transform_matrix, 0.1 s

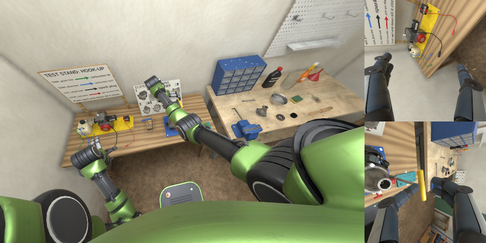R 692 -98 1167, 11 -80 -59, 8 -59 80, 26, tips 0 -22 146, 12 21 146, -12 21 147. L 426 386 1147, 69 33 -65, -58 -28 -76, 126, tips 0 75 145, 12 -74 147, -12 -74 147. Base. Head -12 58. Camera 102 -12 1833, 52 -11 -85, -21 -98 0
right matrix: 0.991 0.078 0.111 0.692 0.136 -0.589 -0.797 -0.098 0.003 0.804 -0.594 1.167; gripper: 0.026; thumb: 0.000 -0.022 0.146; index: 0.012 0.021 0.146; middle: -0.012 0.021 0.147
left matrix: 0.432 -0.583 0.688 0.426 -0.902 -0.280 0.329 0.386 0.001 -0.763 -0.646 1.147; gripper: 0.126; thumb: 0.000 0.075 0.145; index: 0.012 -0.074 0.147; middle: -0.012 -0.074 0.147
base: 0.000 0.000 0.000
head: -0.208 1.014

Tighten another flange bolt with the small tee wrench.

right matrix: 0.958 0.168 0.231 0.688 0.286 -0.566 -0.774 -0.097 0.000 0.807 -0.590 1.193; middle: -0.012 0.021 0.146
left matrix: 0.432 -0.582 0.689 0.426 -0.902 -0.280 0.329 0.386 0.002 -0.763 -0.646 1.147
